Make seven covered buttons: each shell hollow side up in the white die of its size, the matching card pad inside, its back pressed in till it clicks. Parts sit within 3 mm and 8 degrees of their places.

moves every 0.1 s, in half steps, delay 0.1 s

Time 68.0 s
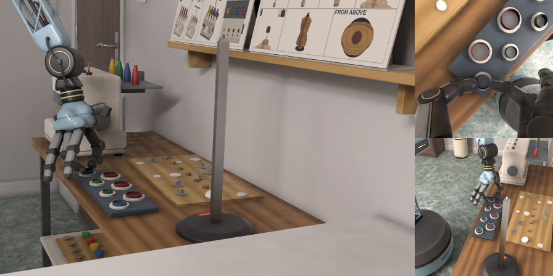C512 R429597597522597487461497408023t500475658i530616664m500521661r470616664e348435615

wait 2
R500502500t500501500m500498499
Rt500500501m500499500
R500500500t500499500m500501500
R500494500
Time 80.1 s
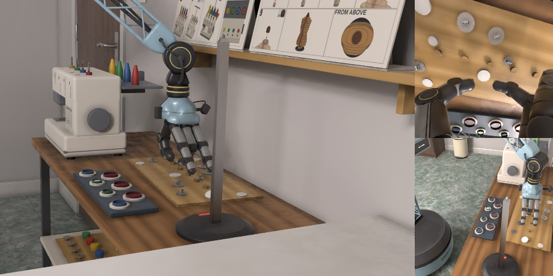C512 R486593608501600500556499417034t500470658i530622659m500528660r470625657e392458590

R500518497
R500524500
R500528500
R500524500
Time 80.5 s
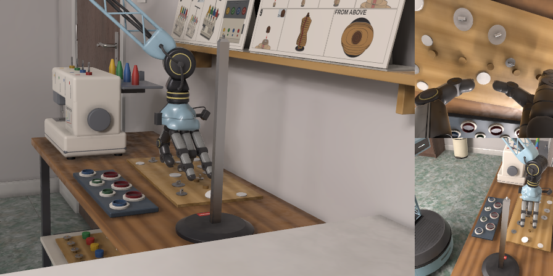C512 R485597607500600500555500417034t500470658i530622659m500528660r470625657e393461590

R501518499
R500514500
R499510499
hold
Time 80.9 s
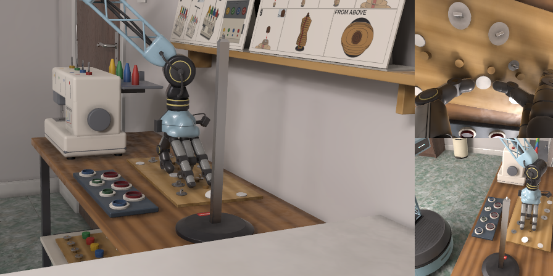C512 R486600607501600500556500417034t500470658i530622659m500527660r470625657e394463590

hold
R500502500t500502500i500502498m500498500
Rt500505500m500495500
hold
Rm500495500
